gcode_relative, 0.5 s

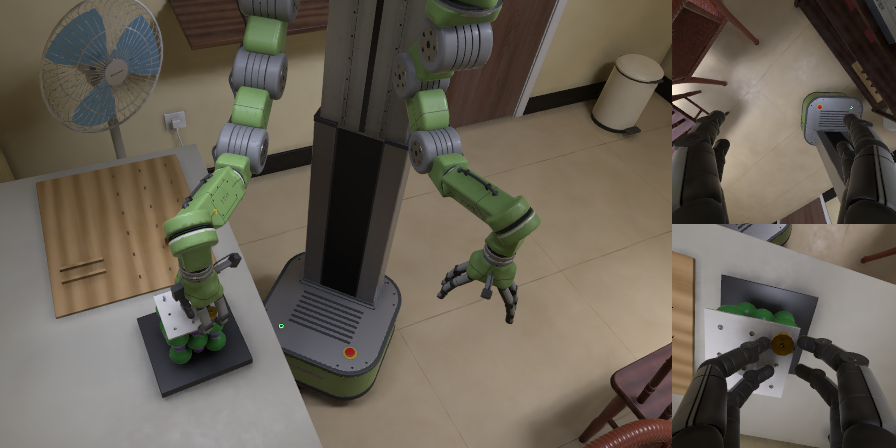R 604 -92 979, 0 0 -100, 46 89 0, 29, tips 18 -22 147, 18 23 147, -18 20 146, -18 -20 146. L 334 412 987, 0 0 -100, 0 -100 0, 126, tips 18 74 147, 18 -74 147, -18 -74 147, -18 74 147. Base. Camera 1144 317 1993, -65 -19 -74, -37 93 8

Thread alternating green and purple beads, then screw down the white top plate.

T1 G91 G1 X-1.1 Y17.0 Z0.5 A0.1 B-0.2 C57.0 S29.4
T1 M100 (middle) 0.0 1.3 0.8
